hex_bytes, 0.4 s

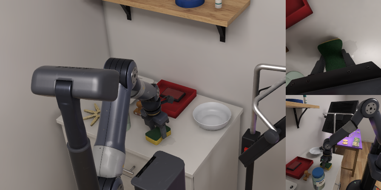R -43 1241 1435, 10 99 9, 72 -1 -69, 51. Camera 1262, -5 59 81, 100 9 0

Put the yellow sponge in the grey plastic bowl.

80FA1F80A8008008008DF
